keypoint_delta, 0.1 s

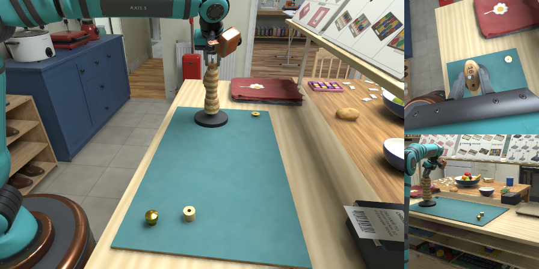R 38 223 861, 6 85 52, 99 0 -11, 30. Camera 461, 0 52 86, 100 0 0

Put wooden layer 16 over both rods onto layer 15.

R500504502489501499511501496
